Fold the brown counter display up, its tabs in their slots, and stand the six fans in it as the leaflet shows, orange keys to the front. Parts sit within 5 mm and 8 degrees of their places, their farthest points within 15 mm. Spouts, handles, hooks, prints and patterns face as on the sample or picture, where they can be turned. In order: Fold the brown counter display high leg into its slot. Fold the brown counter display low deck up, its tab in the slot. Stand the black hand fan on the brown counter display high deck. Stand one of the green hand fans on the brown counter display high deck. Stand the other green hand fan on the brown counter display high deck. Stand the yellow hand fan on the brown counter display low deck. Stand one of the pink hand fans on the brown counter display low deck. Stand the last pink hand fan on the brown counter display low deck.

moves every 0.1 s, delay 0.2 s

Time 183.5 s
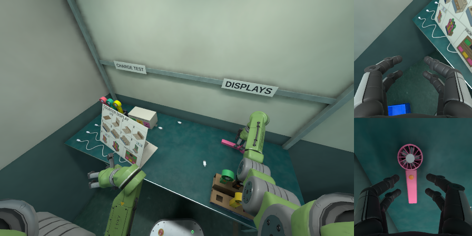C545 R608679364492600504453500412056t518464646i518536646m482536647r482464646e576627294 L413642300423557527560553560045t518530647i518469647m482469647r482531647e443647220

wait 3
R499506499500499500500t500505500i500495500m500495500r500505500
R499513500
R498518501i500495500m500495500
R498518502t500503500i500495500m500495499r500504500
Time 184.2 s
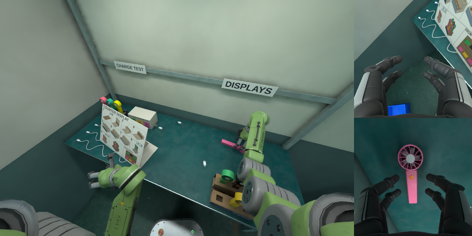C545 R608681364492600504454500411052t518466646i518534647m482534647r482466646e577627294 L413642300423557527560553560045t518530647i518469647m482469647r482531647e443647220

R499518501t500513497i500481495m500481495r500519496
R499515501t500503499i500496499m500495499r500504499
R499509499t500498501i500503501m500503501r500498501
Rt500494502i500509502m500509502r500492502
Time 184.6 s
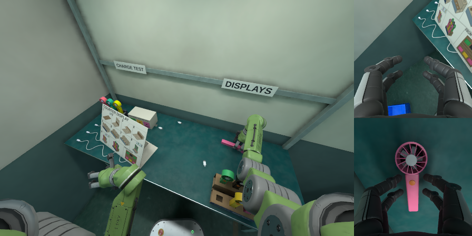C545 R607689365492600504454500411031t518475645i518522645m482522645r482477645e576627295 L413642300423557527560553560045t518530647i518469647m482469647r482531647e443647220

hold
Rr500498500
R499499500500499500500t500503500i500497500m500497500r500503500
Rt500505500i500496500m500496500r500505500
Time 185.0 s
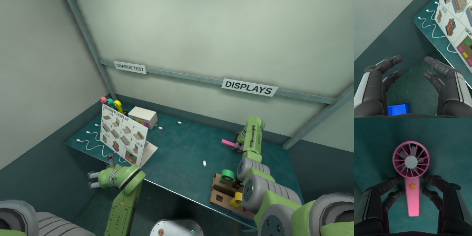C545 R607690365492600504454500411043t518471647i518529646m482529646r482470647e576627294 L413642300423557527560553560045t518530647i518469647m482469647r482531647e443647220

Rt500505500i500496500m500496500
Rt500505500i500496500m500496500r500505500
Rt500505500i500496500m500496500r500505500
Rt500505500i500496500m500496500r500505500
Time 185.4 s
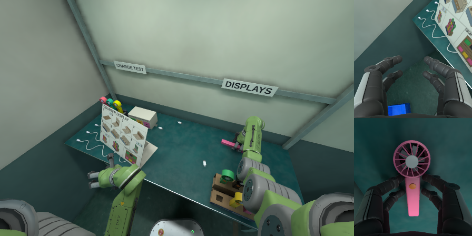C545 R607690365492600504455500411035t518476647i518526646m482526646r482475646e576627295 L413642300423557527560553560045t518530647i518469647m482469647r482531647e443647220

Rt500505500i500496500m500496500r500505500
Rt501500500i500501500m500499500r500505500
Rt500507497i500491497m500491497r500509497
Rt500520491i500472488m500472488r500527487
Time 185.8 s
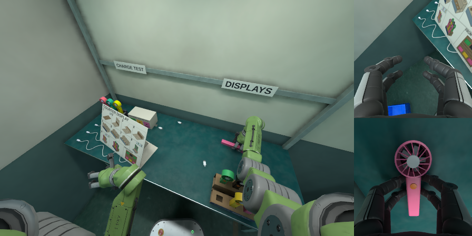C545 R607690366492600504455500411028t519479647i518524647m482523647r482480647e576627295 L413642300423557527560553560045t518530647i518469647m482469647r482531647e443647220

Rt500531484i500457476m500457476r500541475
Rt500532482i500454472m500454472r500544472
R499497499
R499491499500500499500i500456473m500456473
R497484499500499498500r500543473
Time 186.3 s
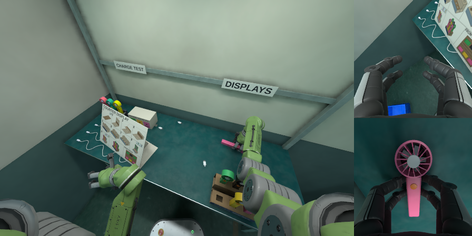C545 R607690365492600504455500411023t519482646i518521645m482521646r482482646e576627295 L413642300423557527560553560045t518530647i518469647m482469647r482531647e443647220

R492477500497497494500
R485472500494494489500
R475468502492490483500
R466467501490488479500
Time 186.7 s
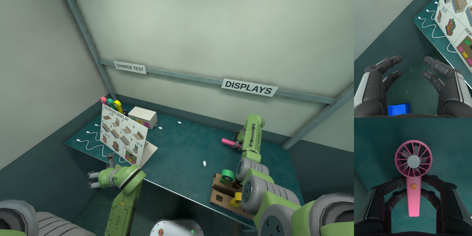C545 R605684366498600501457500410023t519482645i518521645m482521646r482482646e573627296 L413642300423557527560553560045t518530647i518469647m482469647r482531647e443647220

R456466500490486475500
R449468497490484472500
R445471494492483472500
R444474490495483473500
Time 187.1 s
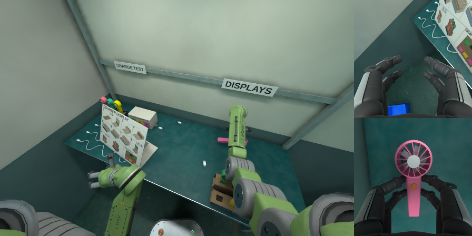C545 R592670366530595491474499403023t519482645i518521645m482521646r482482646e556629297 L413642299423557527560553560045t518530647i518469647m482469647r482531647e443647220

R446477487498484476500
R450480486500485479500
R458483486500487483500
R467488488500490487500
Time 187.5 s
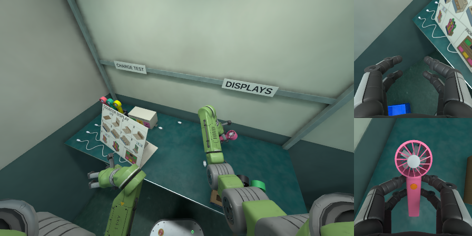C545 R571659362563578497497499400023t519482645i518521645m482521646r482482646e540635290 L413642299423557527560553560045t518530647i518469647m482469647r482531647e444647220

R482493493500494493500
R494498497
hold
hold
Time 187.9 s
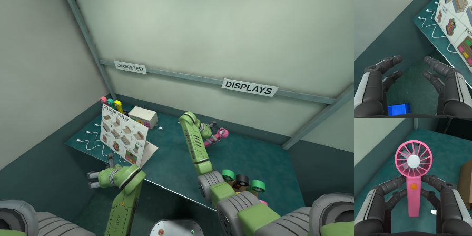C545 R560655359574567507509499400023t519482645i518521645m482521646r482482646e535638285 L414642300423557527560553560045t518530647i518469647m482469647r482531647e444647220

R501499499
hold
hold
R501499499
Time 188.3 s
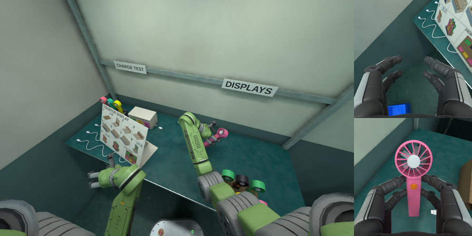C545 R560655359574567506509499400023t519482645i518521645m482521646r482482646e535638285 L413642300423557527560553560045t518530647i518469647m482469647r482531647e444647220

hold
hold
hold
B496500500
B484499500
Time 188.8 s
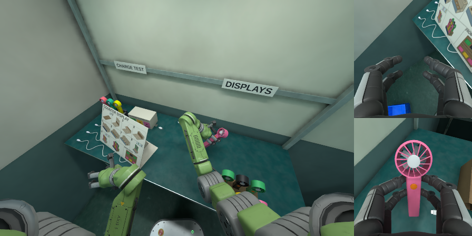C545 R560655359574567506509499400023t519482645i518521645m482521646r482482646e535638285 L413642300423557527560553560045t518530647i518469647m482469647r482531647e444647220

B467497499
R501497494 B454496499
B448496499
B451496499
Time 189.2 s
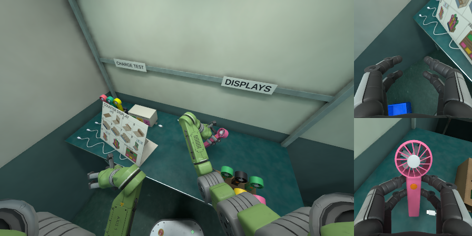C545 R560656357574567506509498400023t519482645i518521645m482521646r482482646e535638281 L414642297423558527560553559045t518530647i518469647m482469647r482531647e444647216

B460497499
B478498499
hold
hold
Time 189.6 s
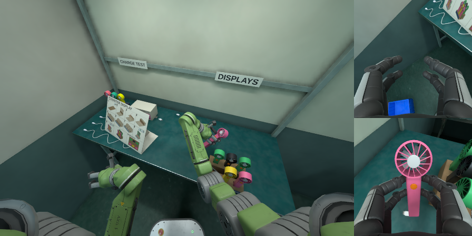C544 R560654361574567507509500400023t519482645i518521645m482521646r482482646e534638289 L413641301423557528560552560045t518530647i518469647m482469647r482531647e444647224

hold
hold
hold
hold
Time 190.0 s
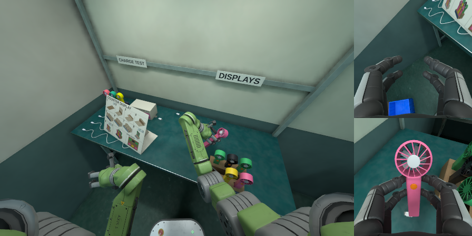C545 R560656358574567506509498400023t519482645i518521645m482521646r482482646e535638283 L413642299423558527560553559045t518530647i518469647m482469647r482531647e444647218

hold
hold
hold
hold
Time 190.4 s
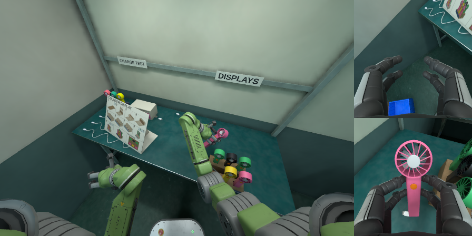C545 R560655359574567506509499400023t519482645i518521645m482521646r482482646e535638286 L413642300423557527560553560045t518530647i518469647m482469647r482531647e444647221

R490496490502495496500
R479491479504490491500
R472489469506486488500
R470490463507484486500
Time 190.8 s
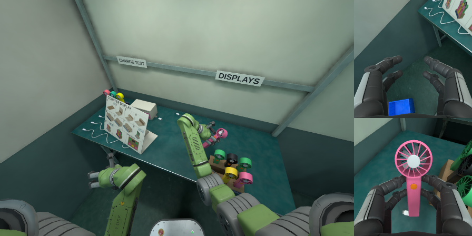C545 R556654355577562513516501401023t519482645i518521645m482521646r482482646e533641279 L413642299423557527560553560045t518530647i518469647m482469647r482531647e444647219

R471493458508481484500t500531484i501455473m501455472r501543473
R475495454508479484500
R484498450508477483500
R492502447509476482500
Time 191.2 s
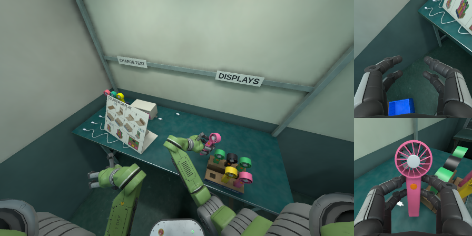C545 R544650340581543540543505410023t519482646i518521645m482521646r482482646e537649257 L414642300423558527560553560045t518530647i518469647m482469647r482531647e444647220

R501506448509473482500
R508508452509472481500
R513511459508472481500
R514513467507473482500
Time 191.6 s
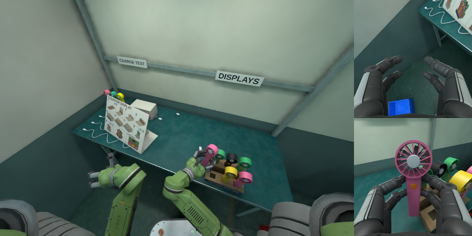C545 R542651321567516573574500433023t519482646i518521645m482521646r482482646e563650231 L413642300423557527560553560045t518530647i518469647m482469647r482531647e444647221

R513513477505476485500
R511512484503481488500
R507507492502489493500
R502503497
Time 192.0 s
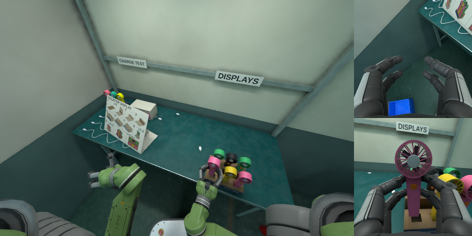C545 R546655310539498592591486461023t519482646i518521645m482521646r482482646e590639223 L413642300423557527560553560045t518530647i518469647m482469647r482531647e443647221

hold
hold
hold
hold
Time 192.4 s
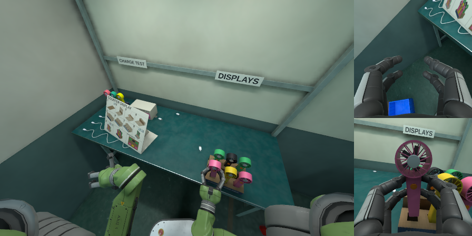C545 R547656310536496593592484464023t519482646i518521645m482521646r482482646e593638223 L413642300423557527560553560045t518530647i518469647m482469647r482531647e444647221

R500500500
R500501500
hold
hold
hold
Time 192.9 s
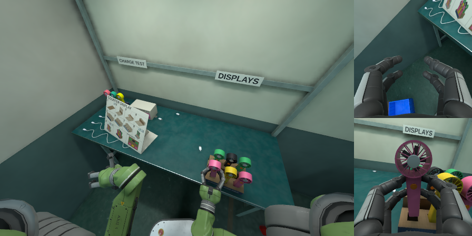C545 R547656310536497593592484464023t519482646i518521645m482521646r482482646e592638222 L413642300423557527560553560045t518530647i518469647m482469647r482531647e444647221

R499500500
R499503501500500499500
R498505502500500498500
R499505501
R500505501
R501505500
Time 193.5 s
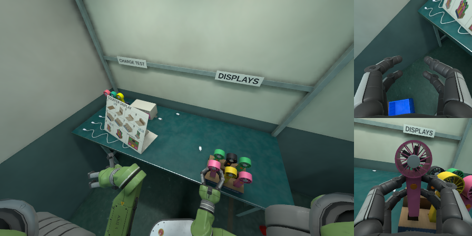C545 R546657310536496593592483464023t519482646i518521645m482521646r482482646e591639222 L413642300423557527560553560045t518530647i518469647m482469647r482531647e444647221

hold
R499502499
R497501498i501455473m501455472r501543473
R497501498i501455473m501455472r501543473
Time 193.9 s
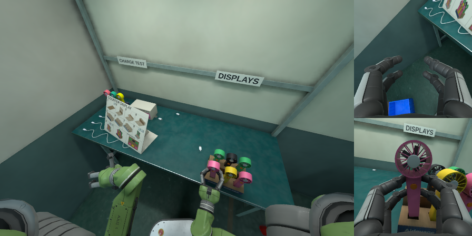C545 R547659310536496593592483464023t519482646i518521645m482521646r482482646e591639222 L413642300423557527560553560045t518530647i518469647m482469647r482531647e444647221

R498501499i501455473m501455472r501543473
R499503500i501455473m501455472r501543473
R500504500t499530484i501455473m501455472r501543473
R501504500i501455473m501455472r501543473
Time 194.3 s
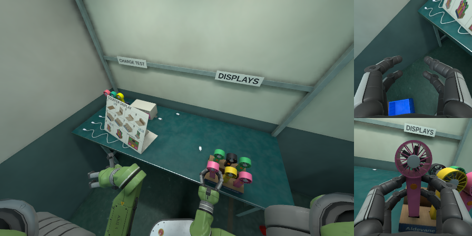C545 R546660310536496593592483464023t519482646i518521645m482521646r482482646e591639224 L413642300423557527560553560045t518530647i518469647m482469647r482531647e444647221

R502505500i501456473m501455472r501543473
R502505500i501456473m501455472r501543473
R501505500i501456473m501455472r501543473
R501505500
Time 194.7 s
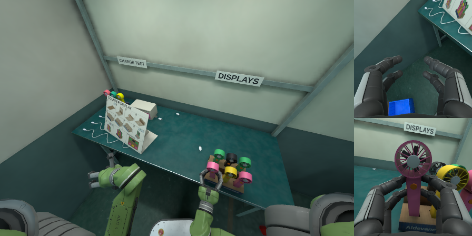C545 R546662310536496593592483464023t518482646i518521645m482521646r482482646e590639223 L413642300423557527560553560045t518530647i518469647m482469647r482531647e444647221

R502505501
R502505501499500501500
R502505500499500502500
R502505500499500502500
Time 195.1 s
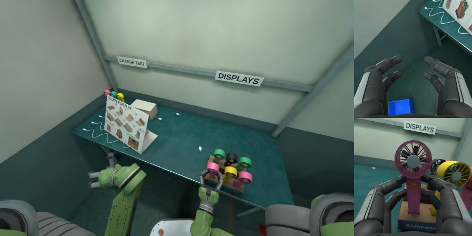C545 R547664311536496593592483464023t518482646i518521645m482521646r482482646e590640222 L413642300423557527560553560045t518530647i518469647m482469647r482531647e444647221

R503504501499500503500
R503503502499500505500
R504502501499500506500
R504503501498500506500
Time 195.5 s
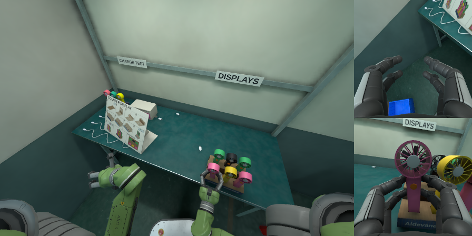C545 R548666311536499593592486464023t518482646i518521645m482521646r482482646e589639220 L413642300423557527560553560045t518530647i518469647m482469647r482531647e444647221

R505503501498500507500
R505502502498501507500
R504502501498501507500
R502501500498500504500
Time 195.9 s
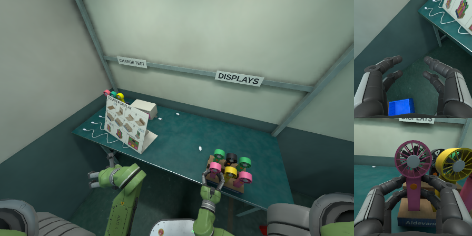C545 R550668312536505593593494464023t518482646i518521645m482521646r482482646e589638217 L413642300423557527560553560045t518530647i518469647m482469647r482531647e444647221

hold
hold
Rt500529485i501457474m501457473r501541475
Rt500515494i501477491m501477490r501522491
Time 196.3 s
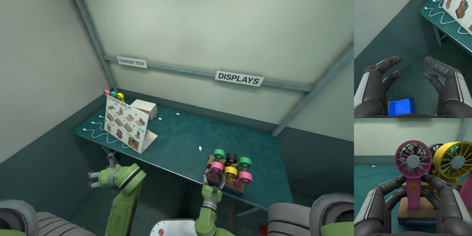C545 R551668312536508593593498464023t518482646i518521645m482521646r482482646e590637216 L413642300423557527560553560045t518530647i518469647m482469647r482531647e444647221

Rt500499500i500499500m500499500r500501500
Ri500501500m500501500r500499500
Rt500499500i500501500m500501500r500499500
R500500500t500499500i500501500m500501500r500499500
Rt500498500i500502500m500502500r500498500
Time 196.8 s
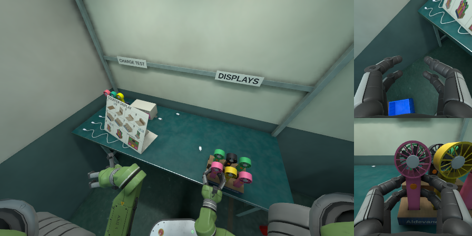C545 R551668312536508593593498464028t518479646i518523646m482523646r482479646e590637216 L413642300423557527560553560045t518530647i518469647m482469647r482531647e444647221

Rt500495500i500505500m500504500r500494500
Rt500495500m500504500
Ri500502500m500502500
hold
R498500496
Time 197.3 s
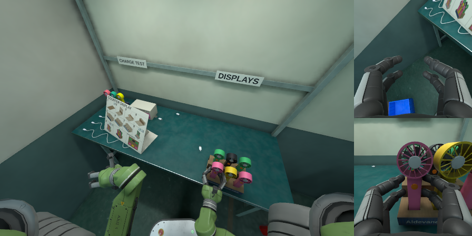C545 R551668312536508593593498464038t518474646i518528646m482527646r482474646e590637216 L413642300423557527560553560045t518530647i518469647m482469647r482531647e444647221

R496500490t501498500i500501500m500501500r500499500
R493499483t501496500i500503500m500504500r500496500
R491498477
R486494475
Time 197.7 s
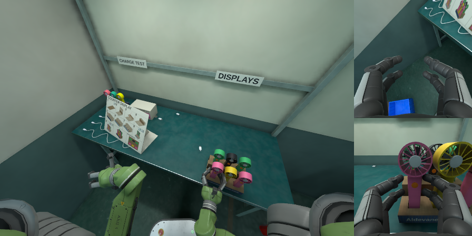C545 R550668309536508593593498464040t518472646i518528646m482528646r482473646e594637223 L413642300423557527560553560045t518530647i518469647m482469647r482531647e444647221

R479490476500501500500
R474486481
R474485488
R481488494
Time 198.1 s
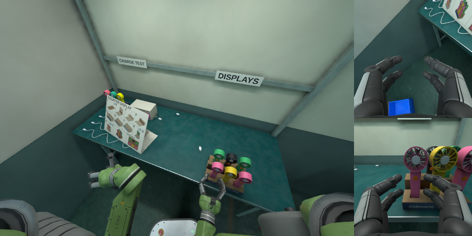C545 R543665299536508593593498464045t519470646i518530646m482531646r482469646e593640242 L413642300423557527560553560045t518530647i518469647m482469647r482531647e443647221

R491494497
hold
hold
hold
